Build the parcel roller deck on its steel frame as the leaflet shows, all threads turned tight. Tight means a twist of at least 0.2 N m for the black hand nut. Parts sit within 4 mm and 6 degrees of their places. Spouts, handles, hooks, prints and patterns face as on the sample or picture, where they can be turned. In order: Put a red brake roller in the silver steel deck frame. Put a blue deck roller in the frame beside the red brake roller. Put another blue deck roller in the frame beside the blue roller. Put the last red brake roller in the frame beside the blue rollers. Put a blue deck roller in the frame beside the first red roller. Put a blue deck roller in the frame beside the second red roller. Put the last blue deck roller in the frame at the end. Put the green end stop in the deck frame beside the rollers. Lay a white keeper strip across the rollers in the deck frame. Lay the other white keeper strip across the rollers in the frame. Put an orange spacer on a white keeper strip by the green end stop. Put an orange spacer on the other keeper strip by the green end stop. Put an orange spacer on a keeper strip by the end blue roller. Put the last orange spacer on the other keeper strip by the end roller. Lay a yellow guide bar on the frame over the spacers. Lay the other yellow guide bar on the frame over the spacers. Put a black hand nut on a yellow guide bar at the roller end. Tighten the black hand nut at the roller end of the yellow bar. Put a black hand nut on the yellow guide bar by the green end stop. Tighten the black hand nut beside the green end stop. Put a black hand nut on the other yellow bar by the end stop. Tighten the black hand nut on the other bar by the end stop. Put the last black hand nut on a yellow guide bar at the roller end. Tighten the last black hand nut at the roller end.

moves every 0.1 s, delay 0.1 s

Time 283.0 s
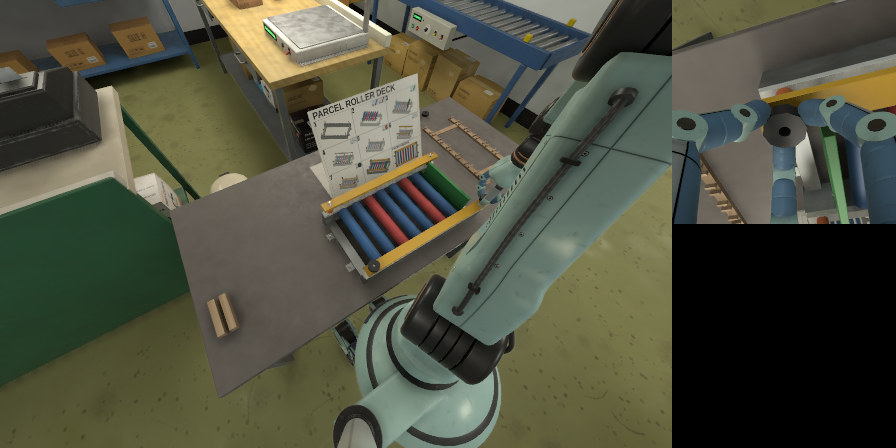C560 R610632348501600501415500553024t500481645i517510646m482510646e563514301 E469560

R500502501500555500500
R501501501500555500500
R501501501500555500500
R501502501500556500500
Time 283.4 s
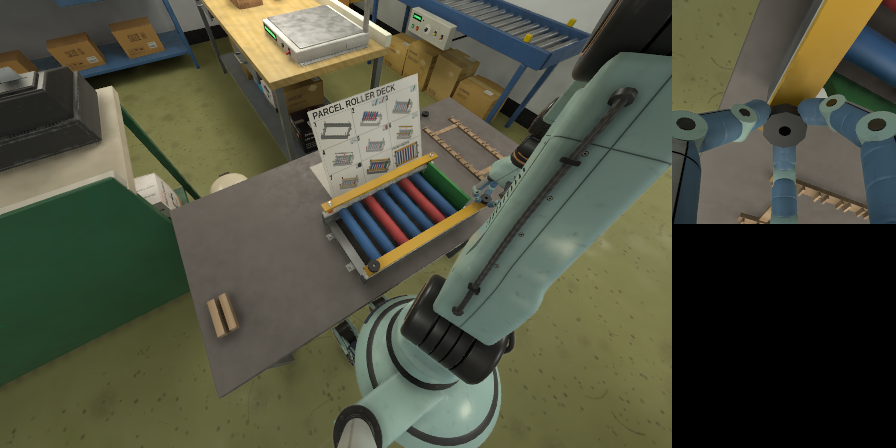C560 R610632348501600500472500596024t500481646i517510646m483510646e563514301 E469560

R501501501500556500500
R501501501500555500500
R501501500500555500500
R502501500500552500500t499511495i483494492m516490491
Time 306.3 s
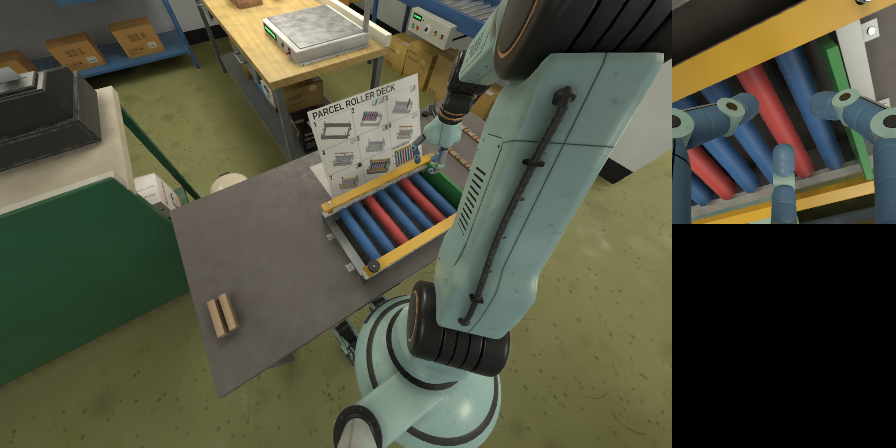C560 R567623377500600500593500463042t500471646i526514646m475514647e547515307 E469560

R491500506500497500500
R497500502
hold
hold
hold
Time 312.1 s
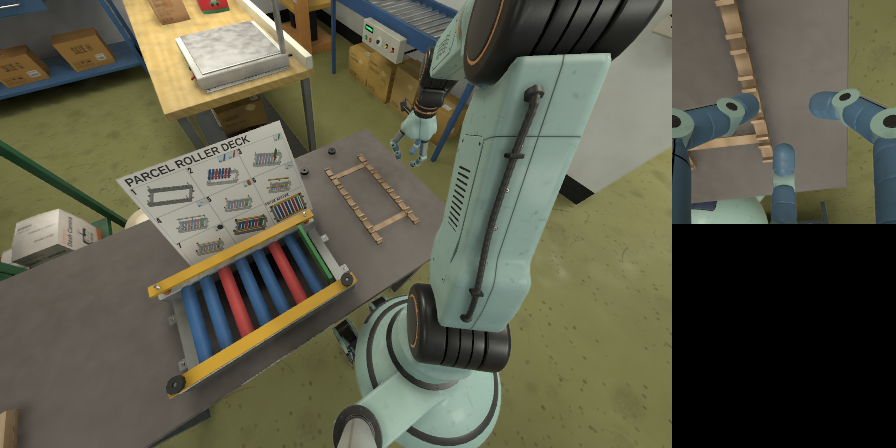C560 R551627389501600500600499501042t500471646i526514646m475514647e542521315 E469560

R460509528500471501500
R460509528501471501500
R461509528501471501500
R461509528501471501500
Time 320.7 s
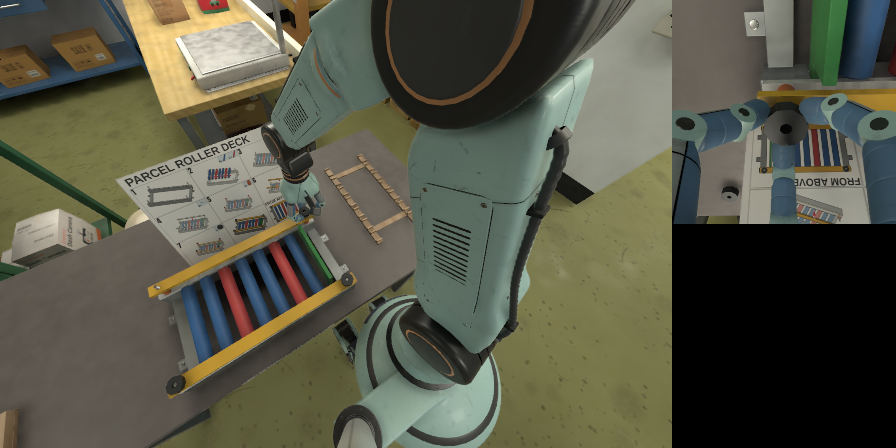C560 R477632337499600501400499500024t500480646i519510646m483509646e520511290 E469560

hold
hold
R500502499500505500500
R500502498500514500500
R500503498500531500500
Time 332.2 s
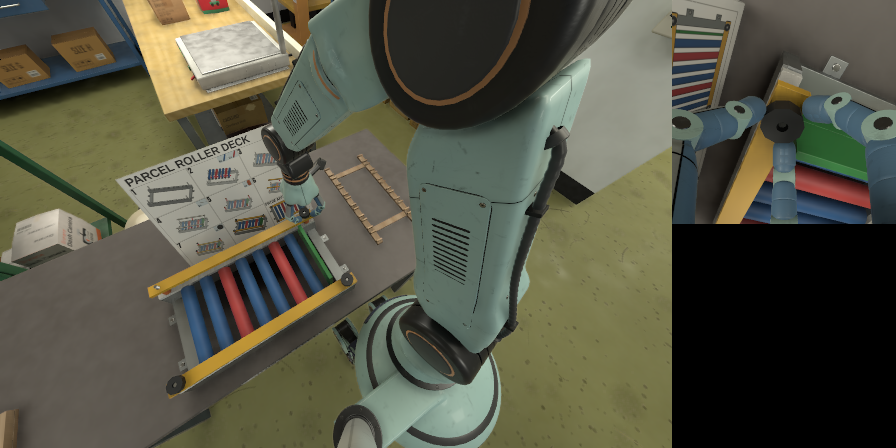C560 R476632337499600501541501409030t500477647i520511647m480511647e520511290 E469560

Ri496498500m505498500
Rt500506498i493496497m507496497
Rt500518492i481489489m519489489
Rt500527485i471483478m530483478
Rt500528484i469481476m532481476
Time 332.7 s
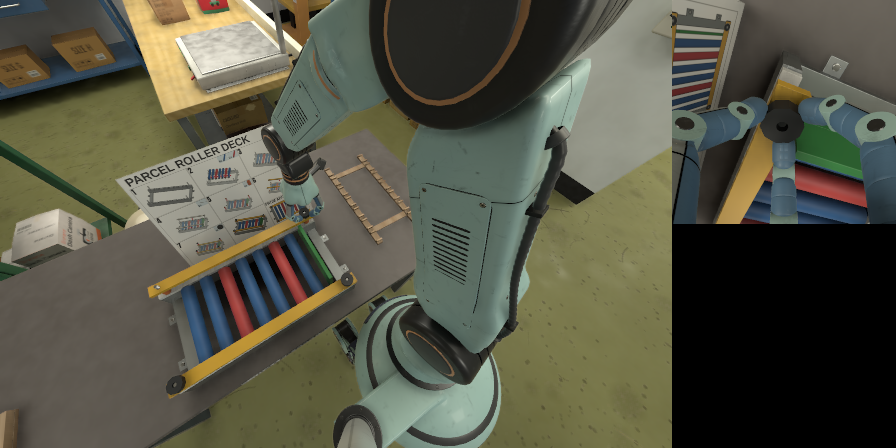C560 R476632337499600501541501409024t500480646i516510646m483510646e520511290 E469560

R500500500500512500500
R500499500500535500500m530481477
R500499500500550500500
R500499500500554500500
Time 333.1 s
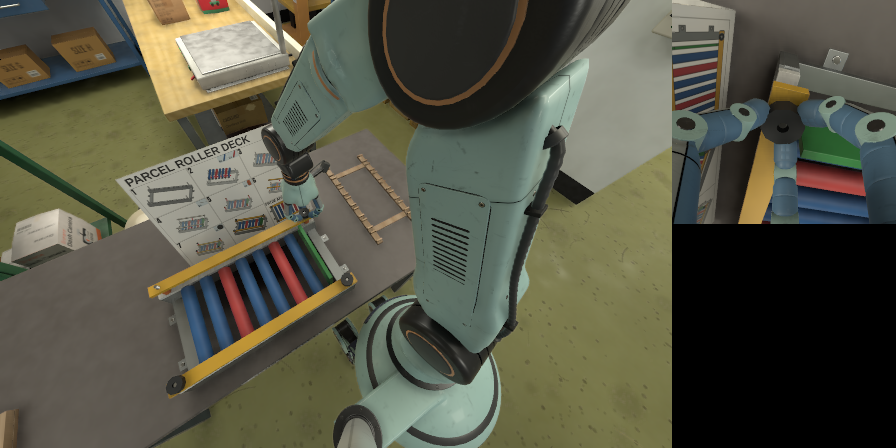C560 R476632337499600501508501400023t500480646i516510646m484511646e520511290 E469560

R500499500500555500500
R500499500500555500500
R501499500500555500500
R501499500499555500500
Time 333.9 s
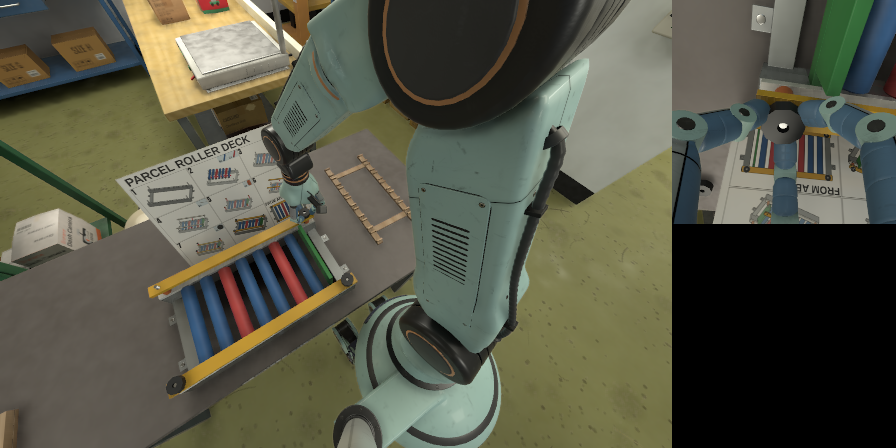C560 R476632337499600501400499502023t500480646i516510646m484510646e520511290 E469560

R501499500499555500500
R501499499500556500500
R501499499500555500500
R501499499500555500500i471480477
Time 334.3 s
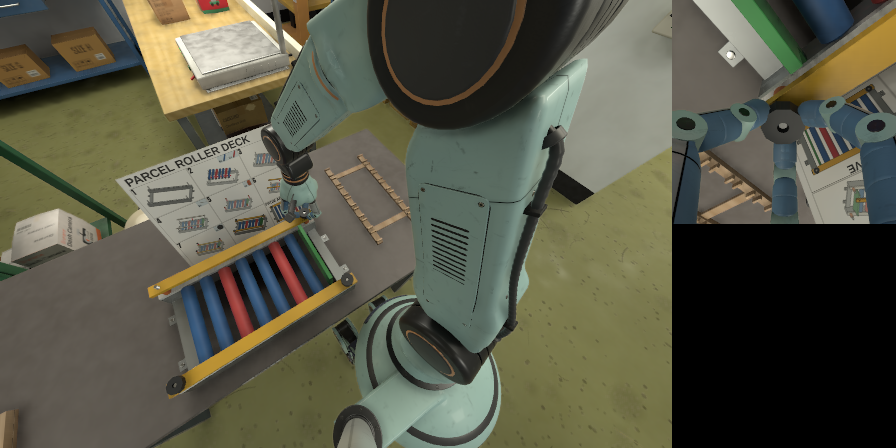C560 R476632337499600501435499576023t500480646i516511646m484510646e520511290 E469560

R501499499500555500500
R501499499500555500500
R501499499499555500500
R501499499500555500500
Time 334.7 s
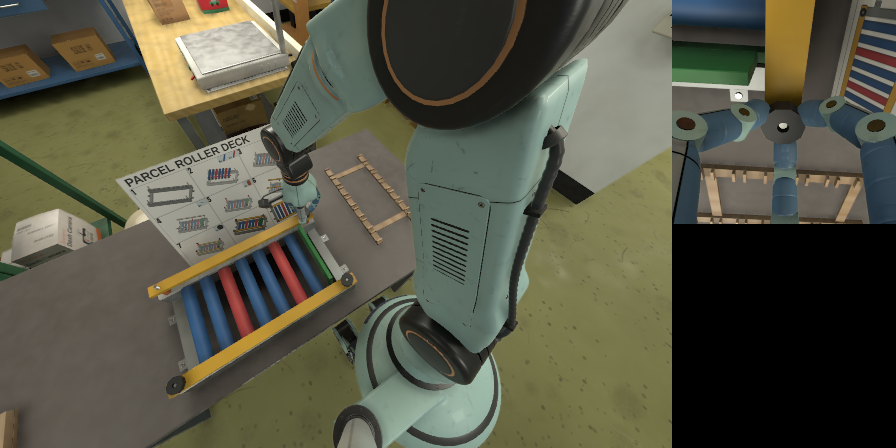C560 R476633337500600501523499597023t500480646i516510646m484510646e520511290 E469560

R500499498500555500500
R500499498500554501500
R500499499500554500500i471480477m528478477
R500499499500555500500
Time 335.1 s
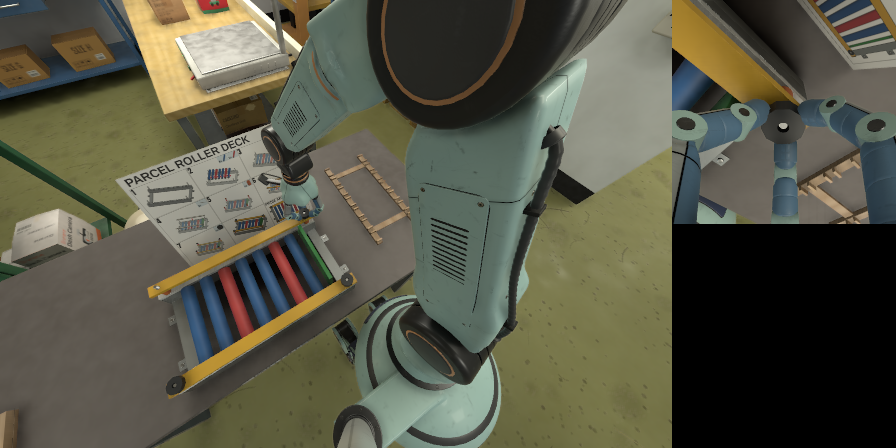C560 R476633337499600501582500558023t500480646i517510646m484510646e520511290 E469560

R500498499500550500500
R500498499500541500500
R499499499500535500500
R499499500500533500500
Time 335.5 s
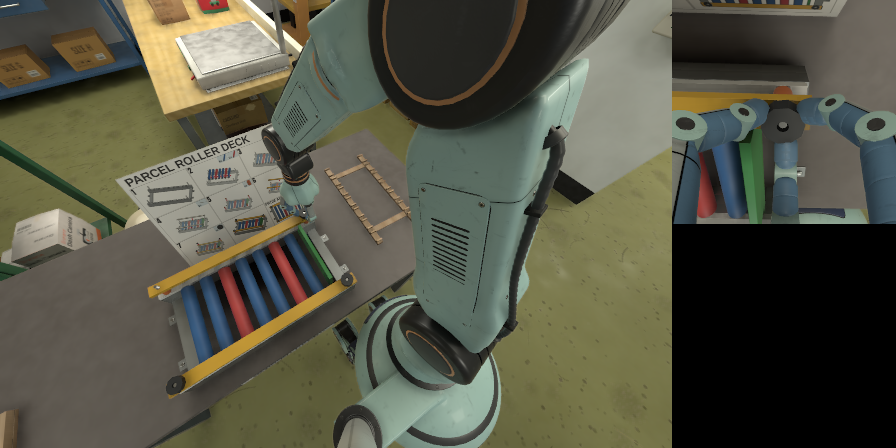C560 R477633337499600501600501492023t500480646i518508646m485511646e520511290 E469560

R500498500500526500500i469482477m526476477
R500498500500513500500
Ri468484477m524475478
hold
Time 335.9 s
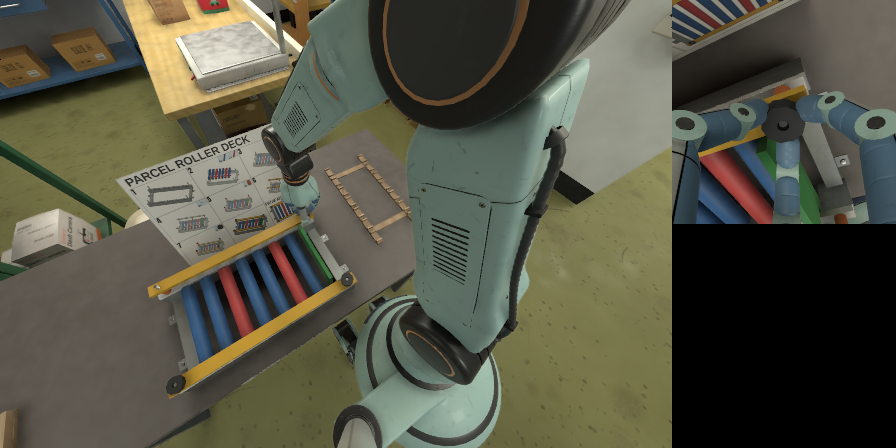C560 R477633336499600501593501463023t500480646i519507646m486512645e520511290 E469560

hold
Rt500514494i482491491m514488491
Rt500499500i500499500m501500500
Rt500498500i502501500m498501500
R500499501t500496500i503502500m496501500
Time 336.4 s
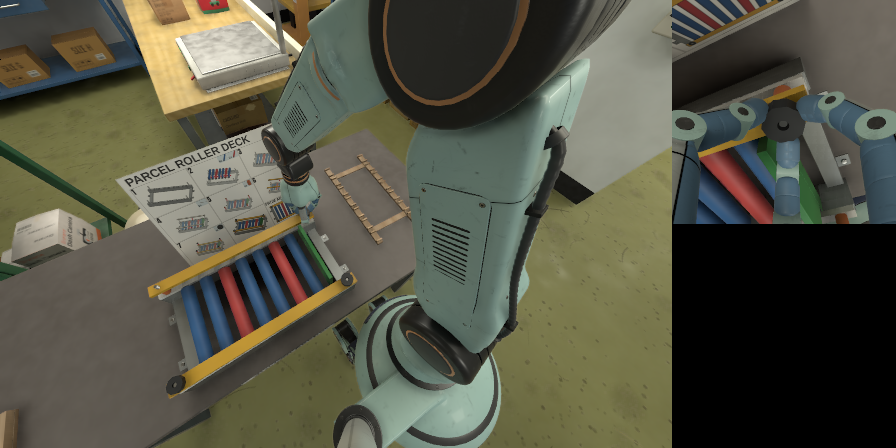C560 R476632336499600501593501463026t500478647i520508647m486513646e520511290 E469560

Rt500495500i504503500m493502500
Rt500495500i503504500m492501500
Rt500498500
Ri500503500m497500500
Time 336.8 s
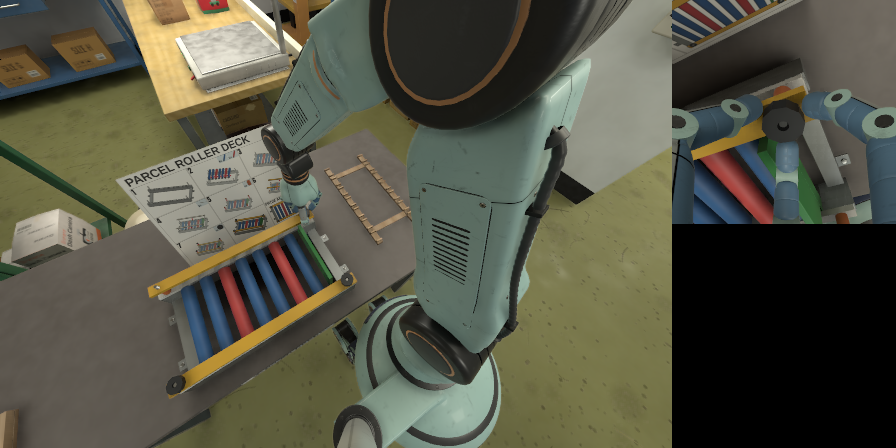C560 R476632337499600501593501463038t500472646i524512646m477514646e520511290 E469560

Rm499499500
R500501500i500501500
R500501500500488500500
R500501500500466500500
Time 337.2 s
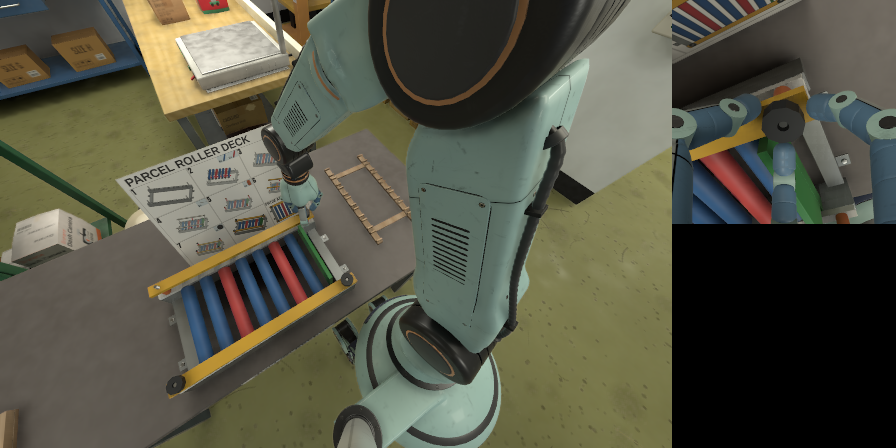C560 R476632337499600501595501469039t500473646i523513647m476514646e520511290 E469560

R500500500500452500500
R500500500500448500500
R500500500500448500500
R500500500500447500500
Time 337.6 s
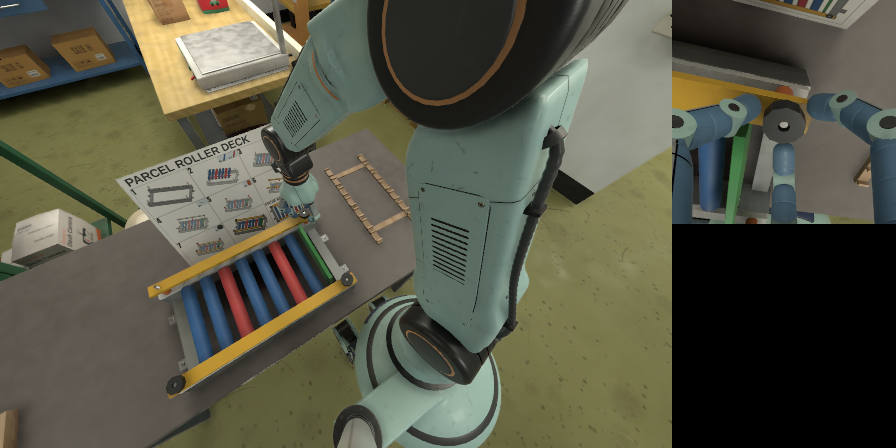C560 R476633337500600501590500544039t500473646i524513647m476514646e520511290 E469560

R500500500500447500500
R500500500500447500500
R500500500500447500500
R500500500500447500500
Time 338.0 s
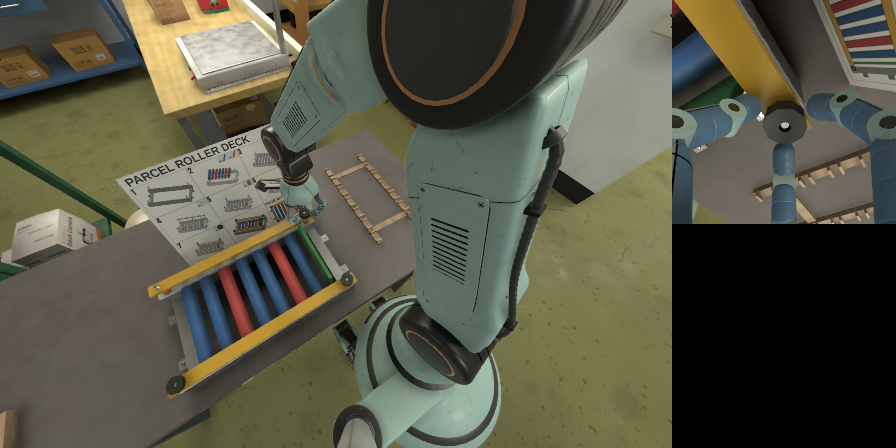C560 R476633337500600501531499595039t500473646i524513647m476514646e520511290 E469560

R500500500500459500500
R500500500500481500500
hold
hold
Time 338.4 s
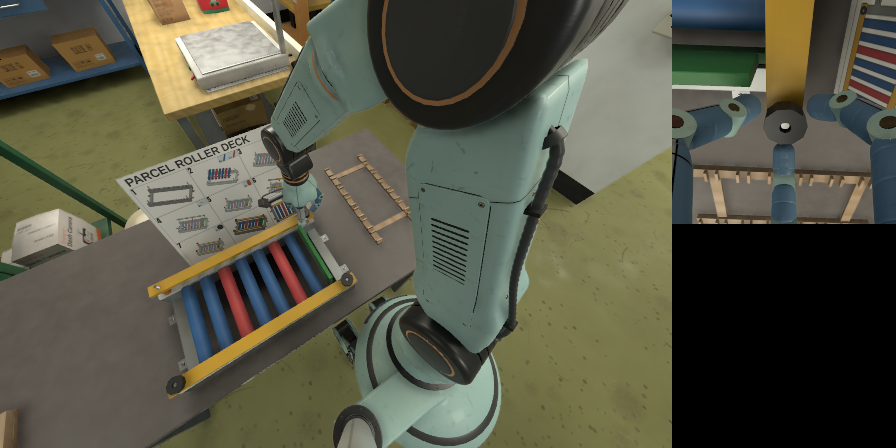C560 R476633337500600501494499600039t500473646i524513647m476514646e520511290 E469560

Rt500505500i496498500m504498500
hold
Rt500505500i496498500
Rt500505500i496498500m504498500
Rt500505500i496497500m504498500
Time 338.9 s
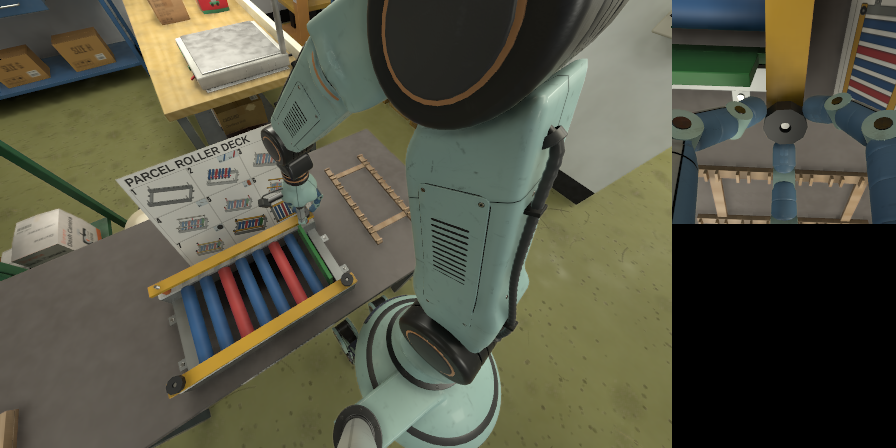C560 R476633337500600501494499600030t500478647i520512647m480512646e520511290 E469560

Rt500499500i499500500m504498500
Rt500502499i498499499m501499500
Rt500514493i483490490m516491491
Rt500526486i470482479m528483480
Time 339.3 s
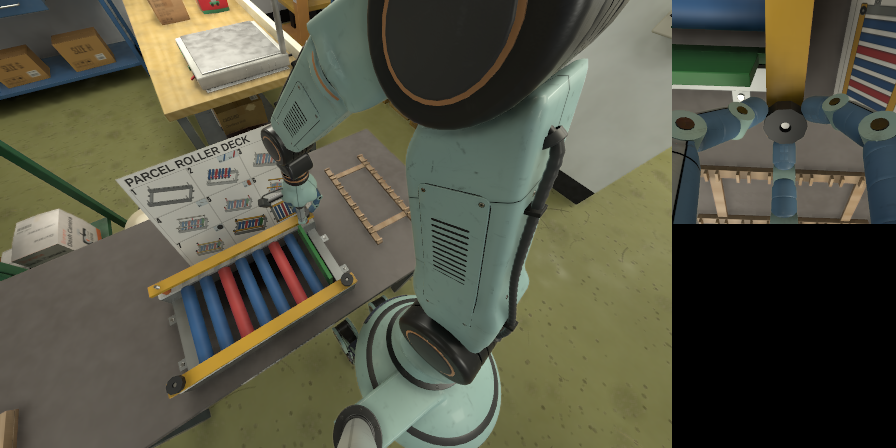C560 R476633337500600501494499600026t500479646i519511647m482510646e520511290 E469560

hold
R500499500500502500500i472484481
R501499500500514500500t500523488
R501499500500526500500i472485482
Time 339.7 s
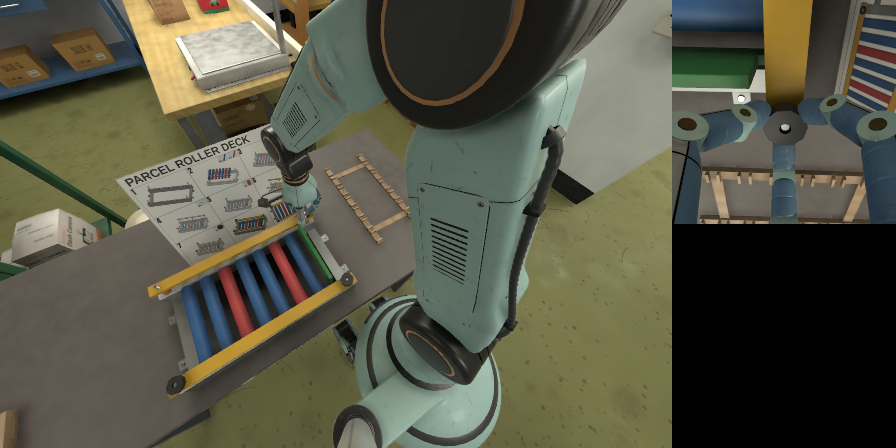C560 R476633337500600501509499600023t500481646i519508646m484511645e520511290 E469560

R500499500500531500500t500524487i469485480m527482480
R500499500500533500500t500527484i464486475m529478476
R500499501500533500500t500529482i459487471m530474473
R499499501500532500500t500530481i457488469m529472471
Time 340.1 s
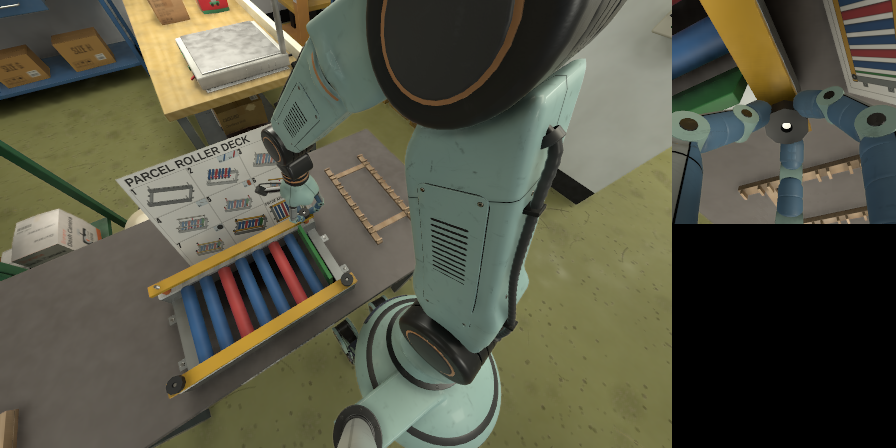C560 R477633336500600500554500584023t500482646i522503645m489515645e520511290 E469560

R499499501501524500500i456490469m527470472
R500498501501516500500i455492469
R500498501500513500500i455493469m526468471
R500499501500512500500
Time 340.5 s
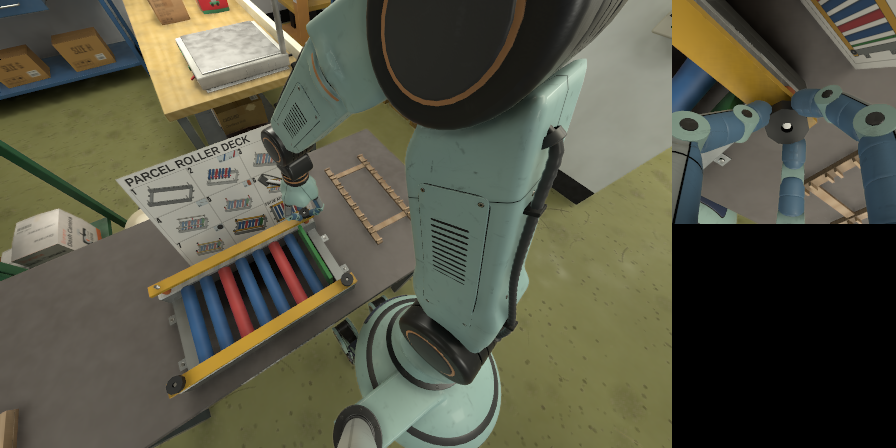C560 R476633336500600501571500570023t500482645i521502645m489516645e520511290 E469560

R500500500500496500500t501530481i455494469m526466470
Rt501530481i454495469m526465470
hold
Rt501530481i455495469m526465470
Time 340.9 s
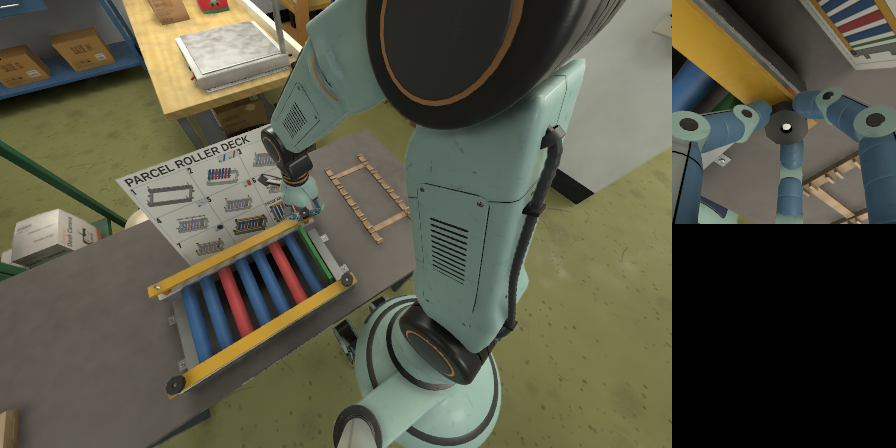C560 R476633336500600501568500573023t500482645i520504645m487514645e520511290 E469560

Rt501530481i454495469m526465469
R501500500500498500500t501530481i454496469m526464469
R501500500500491500500t501530481
R501500499500488500500t501519490i467496482m520475482
R501500499500493500500t500503498i495498498m505496498
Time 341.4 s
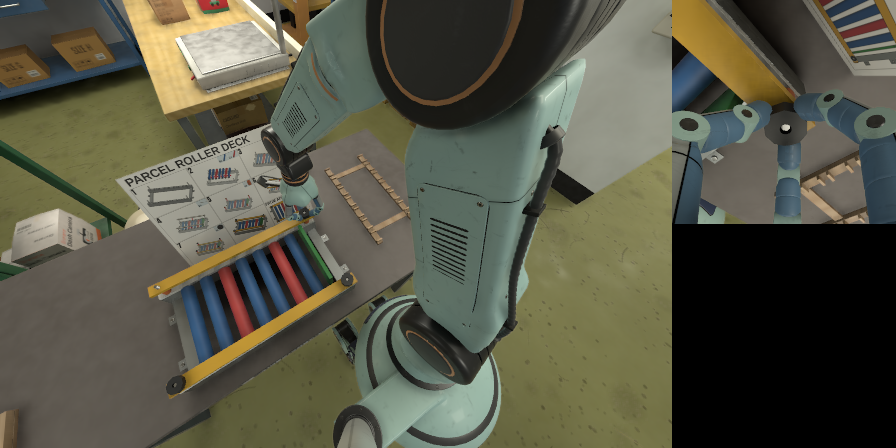C560 R476633336499600501559500581023t500482645i519506646m485513646e520511290 E469560

Rt500498500i503499500m501502500
R501500499500500500500t500496500i504500500m499503500
Rt500493500i506503500m494504500
Rt500491500i505507500m491502500
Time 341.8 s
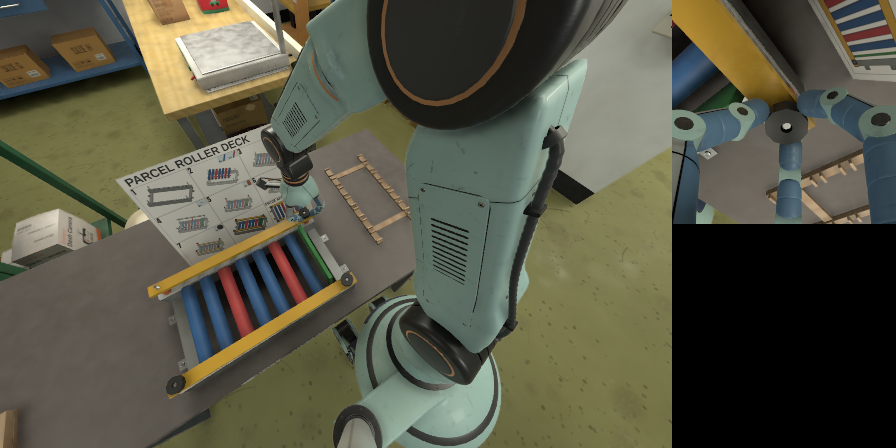C560 R476633336499600501557500582031t500478646i524507646m483516646e520511290 E469560

Rt500494501i503508501m492500501
Ri500505501m495498501
hold
Ri499501500
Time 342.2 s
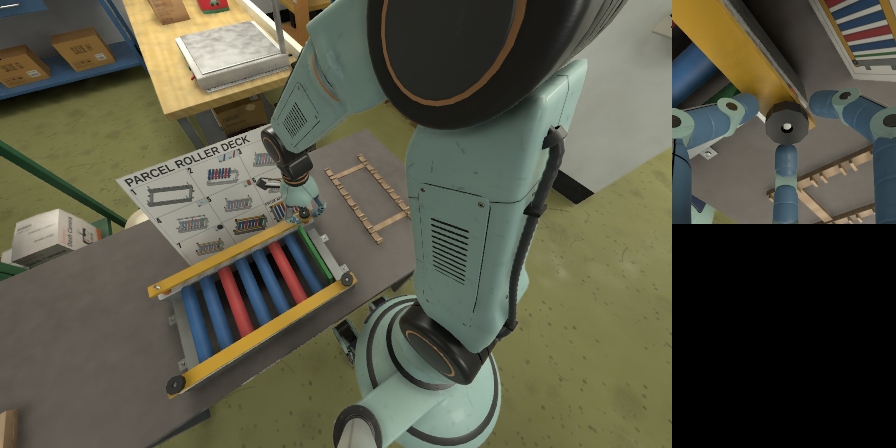C560 R476633336499600501558500582042t500472647i525514647m475515647e520511290 E469560

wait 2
R500490500
R500479500
R501465500
R501455501
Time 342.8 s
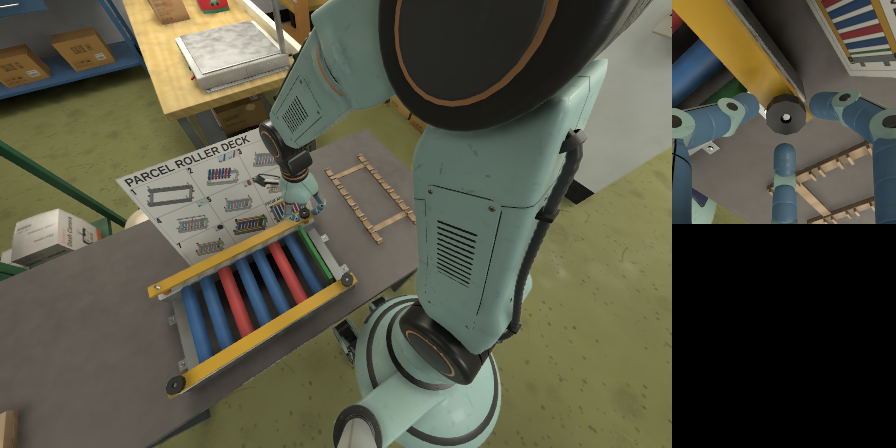C560 R476626336499600501558500582042t500472647i525514647m475515647e524509286 E469560

R506452506500499500500
R513454513500497500500
R524467524499494500500
R532481533499492501500
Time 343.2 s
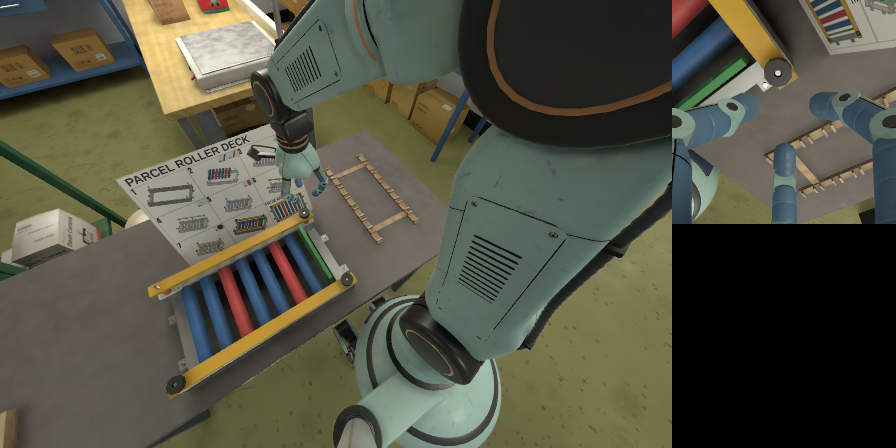C560 R481606340499600501555500584042t500472647i525514647m475515647e531506280 E469560

R536492538500492501500
R538498539500491500500
R539501538500491500500
R539501539501491501500
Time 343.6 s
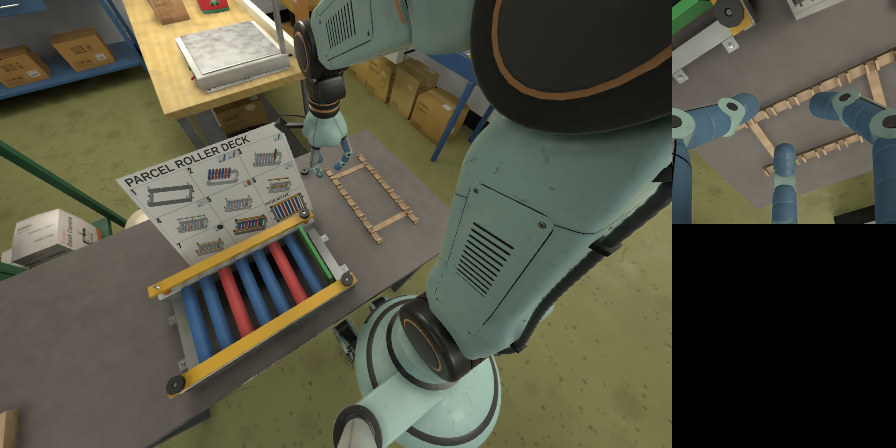C560 R499603358497600500542502591042t500472647i525514647m475515647e531507285 E469560

R538500539501491501500
R538501538500491500500
R537502539500491500500
R536503540500491501500
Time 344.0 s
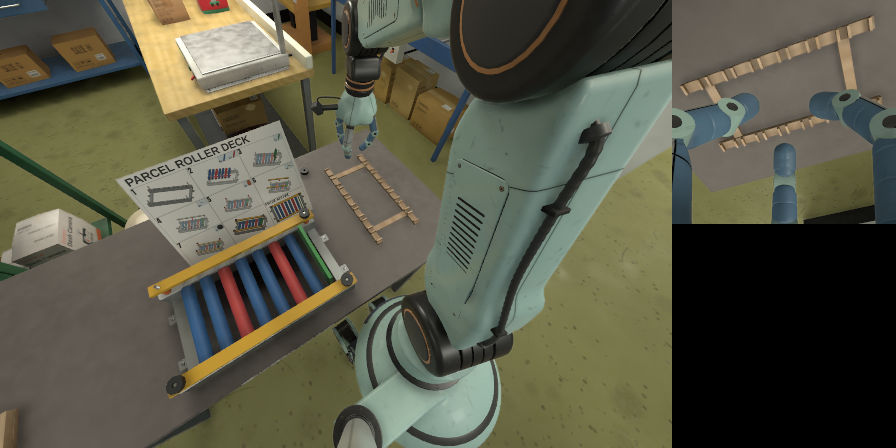C560 R514603373496600499530502595042t500472647i525514647m475515647e533511296 E469560

R535506541500491501500
R533509542500491500500
R528513543501492500500
R523518545501492501500
